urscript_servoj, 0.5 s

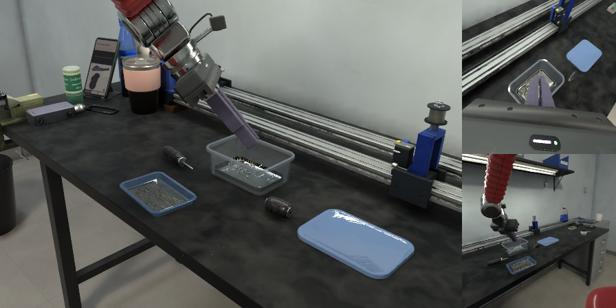R joints 32 34 107 114 -39 116, 463 -462 78, -6 -64 -77, -100 9 0, 4. Camera -323 -431 416, 91 0 -42, 1 -100 1
servoj([0.5629, 0.5984, 1.8618, 1.9984, -0.6731, 2.0236])
rq_move(247)

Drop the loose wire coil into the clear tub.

servoj([0.5630, 0.6458, 1.8625, 1.9403, -0.6558, 2.0958])
rq_move(215)
